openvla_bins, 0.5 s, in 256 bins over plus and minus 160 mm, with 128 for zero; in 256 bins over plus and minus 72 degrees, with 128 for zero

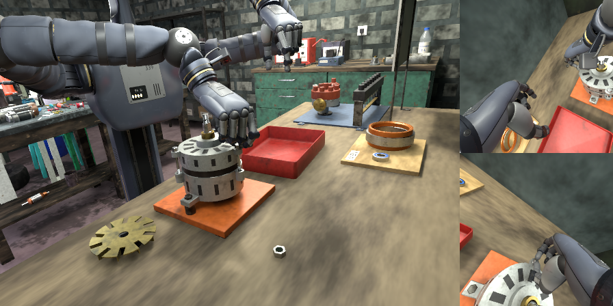R 14 -8 566, 10 92 37, 75 17 -64, 0, tips 17 37 106, 18 58 109, 6 45 63, -10 42 56, -22 42 51. L 113 -207 680, 9 92 37, -40 -31 86, 45, tips 15 -6 125, 15 -87 125, 6 -44 74, -10 -40 66, -21 -39 60. Camera 345, -9 -92 -37

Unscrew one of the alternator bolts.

129 128 129 128 128 128 15 127 124 129 127 132 127 128 128 133 128 126 130 128 126 130 128 128 128 128 128 128 118 128 128 128 128 128 128 128 128 128 128 128 128 128 128 128
